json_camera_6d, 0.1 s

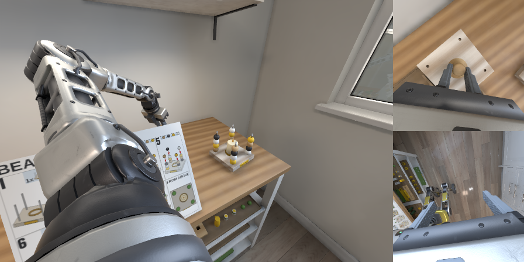R 399 154 -230, 0 87 49, 47 44 -77, 110. L -178 -23 735, 15 61 78, 92 19 -33, 29. Base. Head 62 30. Camera 466, 0 -87 -50
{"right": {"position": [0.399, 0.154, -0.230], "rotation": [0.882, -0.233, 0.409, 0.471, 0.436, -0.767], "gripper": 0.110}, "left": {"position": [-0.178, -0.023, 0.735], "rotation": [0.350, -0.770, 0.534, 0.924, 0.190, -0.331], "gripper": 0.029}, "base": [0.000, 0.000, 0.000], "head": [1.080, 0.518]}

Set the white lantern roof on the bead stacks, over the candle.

{"right": {"position": [0.399, 0.154, -0.230], "rotation": [0.882, -0.233, 0.409, 0.471, 0.436, -0.767], "gripper": 0.110}, "left": {"position": [-0.131, -0.042, 0.723], "rotation": [0.326, -0.778, 0.538, 0.934, 0.176, -0.311], "gripper": 0.010}, "base": [0.000, 0.000, 0.000], "head": [1.078, 0.519]}
